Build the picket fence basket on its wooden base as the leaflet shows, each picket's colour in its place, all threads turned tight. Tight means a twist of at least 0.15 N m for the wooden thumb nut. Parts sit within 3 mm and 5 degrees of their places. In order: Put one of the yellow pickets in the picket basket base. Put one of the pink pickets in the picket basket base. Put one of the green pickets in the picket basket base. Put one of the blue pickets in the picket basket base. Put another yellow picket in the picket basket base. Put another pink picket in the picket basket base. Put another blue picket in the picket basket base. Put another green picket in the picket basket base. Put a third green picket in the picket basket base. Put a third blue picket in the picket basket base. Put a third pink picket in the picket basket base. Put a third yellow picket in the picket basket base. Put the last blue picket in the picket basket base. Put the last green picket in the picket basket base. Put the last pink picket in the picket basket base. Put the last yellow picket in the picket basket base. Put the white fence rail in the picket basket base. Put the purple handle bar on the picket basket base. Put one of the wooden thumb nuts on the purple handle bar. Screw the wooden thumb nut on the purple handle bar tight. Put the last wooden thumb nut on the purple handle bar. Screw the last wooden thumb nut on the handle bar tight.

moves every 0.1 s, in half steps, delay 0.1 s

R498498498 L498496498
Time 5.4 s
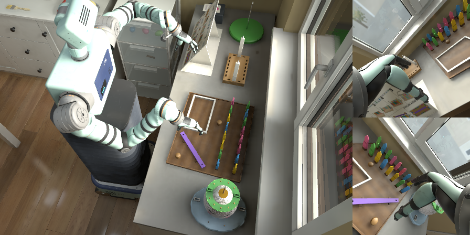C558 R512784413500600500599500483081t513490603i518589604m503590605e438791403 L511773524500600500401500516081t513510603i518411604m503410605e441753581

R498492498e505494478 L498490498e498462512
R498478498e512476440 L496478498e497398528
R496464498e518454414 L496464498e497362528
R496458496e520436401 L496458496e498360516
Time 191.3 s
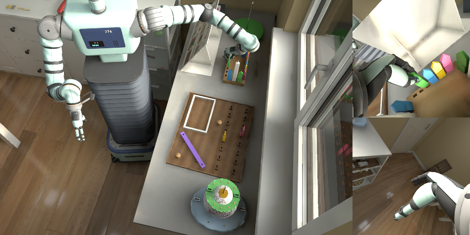C558 R391788418500600500503500400081t513490603i518589604m503590605e346790477 L574818550503599514597500474003t513468604i518453605m504454605e535750567

hold
L500500502498506502500
L501504504497510503500
L501504504494512501500
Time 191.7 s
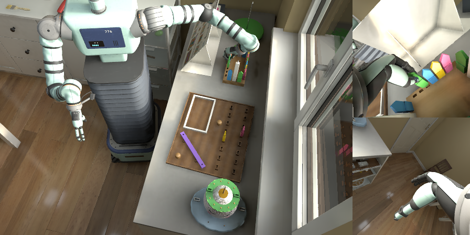C558 R392788418500600500503500400081t513490603i518589604m503590605e346790477 L574818551503599513596501472003t513468604i518453605m504454605e535751567

L499504504494512501500
L499506504
L498508502500502500500
L498508500
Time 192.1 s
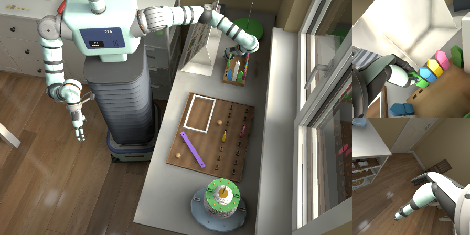C558 R392788418500600500503500400081t513490603i518589604m503590605e346790477 L575820551503599510594501465003t513468604i518453605m504454605e534753567

L498508500
L498508500e505502493
L498506500
L498506500i499506498m500505498
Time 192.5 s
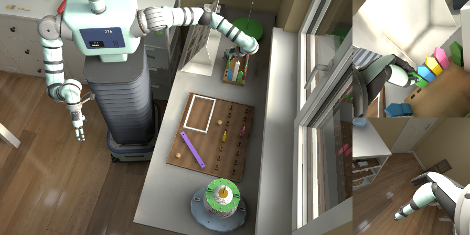C558 R392788418500600500503500400081t513490603i518589604m503590605e346790477 L575823551502599510594501465003t513468604i518453605m504454605e534754566

L498506500
hold
hold
Lt500494498i500504499m500503499
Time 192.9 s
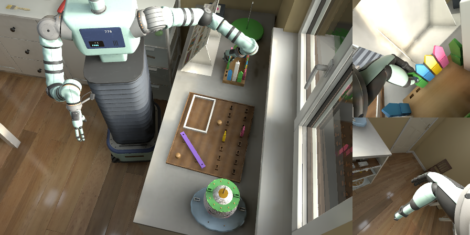C558 R391788418500600500503500400081t513490603i518589604m503590605e346790477 L575824551503599510594501465003t513468604i517453605m503454605e534755565

L498496502t500499500i500501500m500501500
Lt500501500i500499500m500499500
Lt500501500i500498500m500498500
Lt500502500i500497500m500497500
L498494500t500502500i500497500m500497500
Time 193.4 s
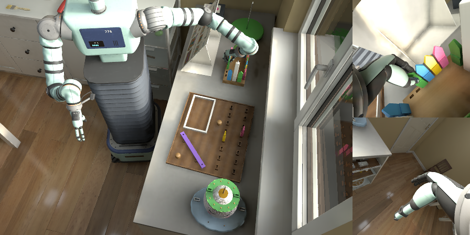C558 R392788418500600500503500400081t513490603i518589604m503590605e346790477 L575824551503599510594501465006t513470605i517451605m503453606e534755565

L498480500t500508500i500492500m500491500
L496462499t500509500i500492500m500490500
L490454492500494500500
L484454483500486500500
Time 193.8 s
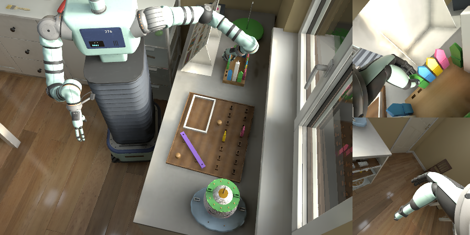C558 R392788418500600500503500400081t513490603i518589604m503590605e346790477 L575820551503599510594501465019t513476605i517444605m503445605e535751567

L472462465500476500500
L461472451500468500500
L460480447498464498500
L464484444498462498500
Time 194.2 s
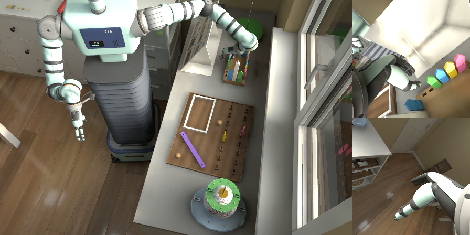C558 R392788418500600500503500400081t513490603i518589604m503590605e346790477 L569812544502599511598500481026t513480605i517442605m503441606e536743570

L468488445498462498500
L472490447498462498500
L475490448498462498500
L477490450500464498500
